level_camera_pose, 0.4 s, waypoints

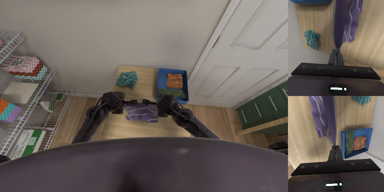R 97 603 273, 4 92 39, 9 -40 91, 2. L -126 619 295, 4 92 40, -9 40 -91, 4. Base. Camera 1589, 0 87 49, 100 0 0
R524651318504592539509460591002 L469655324504592540491540409004 B500500500

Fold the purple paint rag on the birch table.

R525658327503594535509465593000 L469663333503594534491534407005
